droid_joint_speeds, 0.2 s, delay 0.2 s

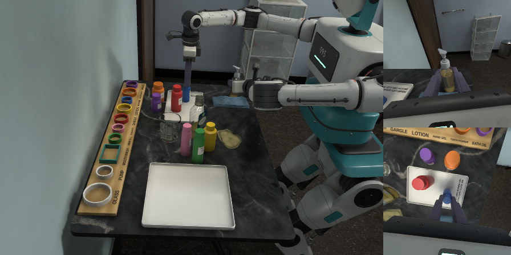R joints 88 37 -84 73 87 -94 -144, 565 -253 97, 1 0 -100, -1 -100 0, 25. L joints 81 -9 -116 91 -14 -24 -77, 347 -332 69, 19 -92 -35, -98 -20 0, 38. Torso joints 265. Base. Camera 610 980 710, -5 -82 -56, -100 2 7

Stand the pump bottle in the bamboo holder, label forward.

[0.00, 0.00, 0.00, 0.00, 0.00, 0.00, 0.00, 0.89, 0.11, 0.00, 0.01, 0.06, 0.09, -0.02, 0.01, 0.77, 0.000, 0.000, 0.000, 0.00]
